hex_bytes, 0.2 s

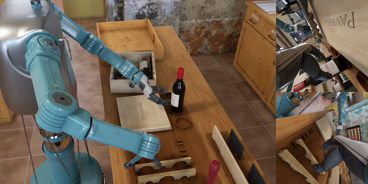R 71 837 698, 40 91 7, -17 0 99, 63, tips 15 8 124, 21 86 125, 4 86 126. L 129 827 1039, 94 34 -1, 1 0 100, 67, tips 15 -6 124, 21 -88 126, 4 -88 126. Base. Camera 924, 0 61 79, 100 0 0

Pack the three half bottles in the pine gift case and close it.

80080080080080080057380080080080080080080080080080480B8F28008008003A7800800800800800800800800800800800800
